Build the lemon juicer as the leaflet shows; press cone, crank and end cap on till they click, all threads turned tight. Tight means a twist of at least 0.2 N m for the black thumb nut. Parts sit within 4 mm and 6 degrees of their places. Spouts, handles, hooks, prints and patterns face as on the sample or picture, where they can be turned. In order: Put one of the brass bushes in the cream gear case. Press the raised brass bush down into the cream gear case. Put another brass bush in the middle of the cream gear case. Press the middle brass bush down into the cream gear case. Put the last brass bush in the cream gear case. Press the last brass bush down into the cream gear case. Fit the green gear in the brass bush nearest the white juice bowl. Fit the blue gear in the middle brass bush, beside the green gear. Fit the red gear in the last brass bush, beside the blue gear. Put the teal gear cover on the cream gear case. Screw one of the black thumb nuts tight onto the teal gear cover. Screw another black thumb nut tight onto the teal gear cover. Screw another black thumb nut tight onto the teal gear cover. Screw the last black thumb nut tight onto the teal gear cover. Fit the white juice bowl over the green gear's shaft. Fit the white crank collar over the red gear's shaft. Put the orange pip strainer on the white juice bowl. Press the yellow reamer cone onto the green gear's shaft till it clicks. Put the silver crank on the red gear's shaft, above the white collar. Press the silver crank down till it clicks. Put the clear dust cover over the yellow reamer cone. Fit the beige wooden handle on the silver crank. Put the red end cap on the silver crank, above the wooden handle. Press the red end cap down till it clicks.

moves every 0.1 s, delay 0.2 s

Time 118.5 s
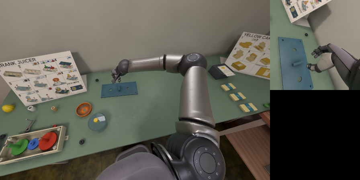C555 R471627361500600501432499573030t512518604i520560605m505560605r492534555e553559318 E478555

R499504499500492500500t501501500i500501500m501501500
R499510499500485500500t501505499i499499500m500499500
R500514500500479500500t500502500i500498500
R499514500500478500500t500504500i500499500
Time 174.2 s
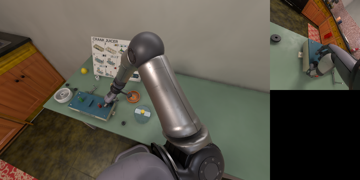C555 R467642317499600500413499450022t513515590i514564591m505536561r492533555e512534305 E478555

R523510464500522499500
R520510468499518499500
R517509473498514499500e604569527
R516507481499511499500e592577513
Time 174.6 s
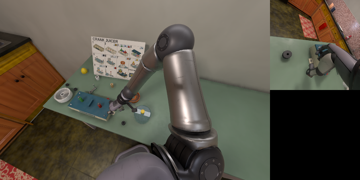C555 R475645305499600500403499474023t513515590i514564591m505536562r492533555e536538313 E478555

R515507485501512499500e570568501
R515508483501514499500e552556493
R514509481501515500500e541548489
R510507485501512500500e528533491
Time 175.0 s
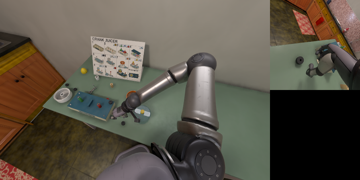C555 R480647298500600499401500488023t513515590i514564591m505536562r492533555e563562316 E478555

Re515518494
R501500498500502500500
hold
hold
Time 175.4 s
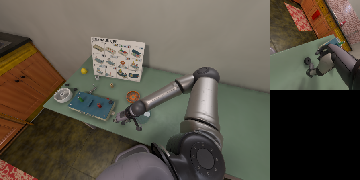C555 R483649295500600500400500498023t513515590i514564591m505536562r492533555e570570314 E478555

hold
R500508500
R500515500
R500520500
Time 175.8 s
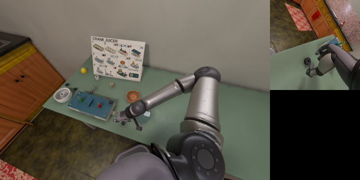C555 R483649295500600500400500498023t513515590i514564591m505536562r492533555e570570314 E478555

R499519499
R499515499
R499511499
R499506500
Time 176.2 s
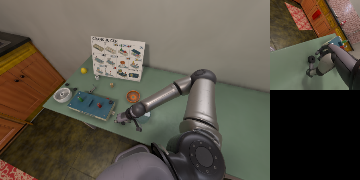C555 R483655295500600500400500498023t513515590i514564591m505536562r492533555e569575314 E478555

hold
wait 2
R500500499t501504500i500495500
hold
Rt501504500i500495500
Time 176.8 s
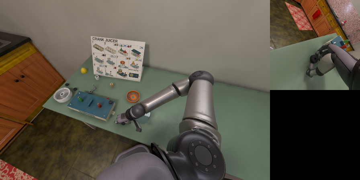C555 R483657295500600500400500498022t513515590i514563591m505536562r492533555e569576314 E478555

Rt501503500i501495500
Ri500495500
Rt500502500i500495500
Rt499500499i500499499
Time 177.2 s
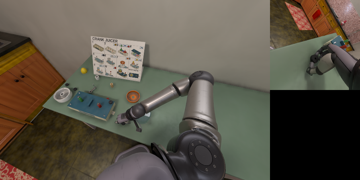C555 R483657295500600500400500498014t514520591i514557592m505536562r492533555e569576314 E478555

Rt500503499i501497498m500500498r500500499
Rt500507498i501494497m500500497r500500497
hold
Rt501508497i501492497m500500497
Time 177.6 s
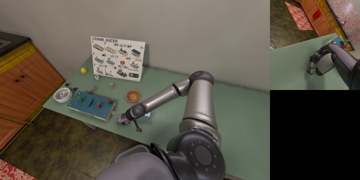C555 R483657295500600500400500498013t514520590i515555591m505537561r492534555e569576314 E478555

Ri501491497r500500498
Rm500500497r500500498
Rr500500498
hold
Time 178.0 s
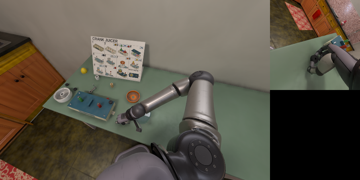C555 R483657295500600500400500498012t514522590i514555592m505537558r492534552e569576314 E478555

Rm500500498r500500498
R499494499
R499483499
R499473499m500501498r500501499
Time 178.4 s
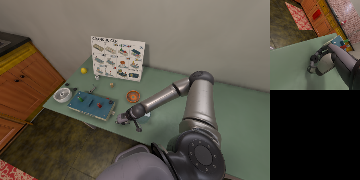C555 R483656295500600500400500498012t515522590i514555592m505537555r492534549e569576314 E478555

R499469499
R499474499
R499484499i502490496r500501499
hold
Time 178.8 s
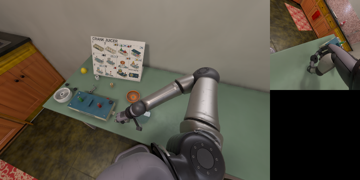C555 R483648295500600500400500498012t515522590i514555592m505538553r492534548e570569314 E478555

hold
Rt500507497r499501499
hold
hold
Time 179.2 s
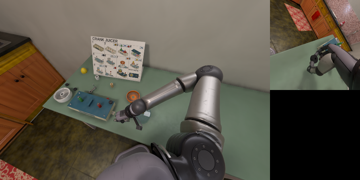C555 R483646295500600500400500498012t515522591i515555592m505538553r491536547e571568313 E478555

hold
R499500500
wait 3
R499500501500499500500
R498501504500497500500e501502500
R497502508500495500500e501503500
R497502511500493500500e501503500
R496502512501491500500e498503501
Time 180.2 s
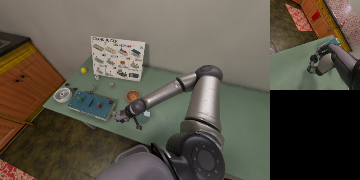C555 R483647296500600500400500495012t515522591i515555592m505538553r491536547e570569313 E478555

R495501512501489500500e496503502
R493501512500487500500e496508503
R491499511500485500500e495510503
R489497509500482500500e495514503
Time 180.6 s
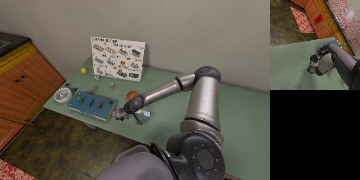C555 R482648300500600500401500485012t515522591i515555592m505538553r491536547e569571314 E478555

R487493506500478500500e489514505
R483488502500473500500e483516507
R477482496500467500500e475515510
R472475489500462500500e464511513
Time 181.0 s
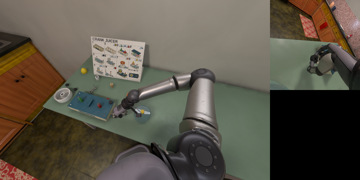C555 R478646303500600500407500463012t515522591i515555592m505538553r491536547e566575316 E478555

R470470484500462501500e458504513
R472470483500467501500
R478474485500475500500
R486483489500484500500
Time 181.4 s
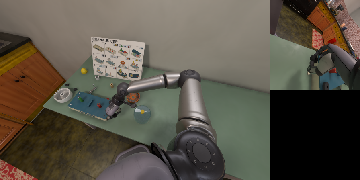C555 R469639300500600500431500428012t515522591i515555592m505538553r491536547e553578320 E478555

R493490493500492500500
hold
hold
hold
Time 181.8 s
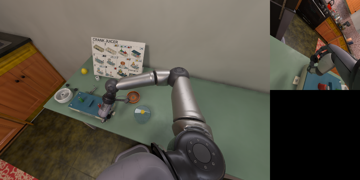C555 R465634297500600500446500416012t515522591i515555592m505538553r491536547e547577321 E478555

hold
R487505507
R476511514
R469516517
R471517516
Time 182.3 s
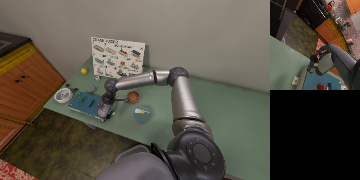C555 R461635299500600500446500416012t515522591i515555592m505538553r491536547e543578321 E478555

R481512510
hold
hold
R500500499
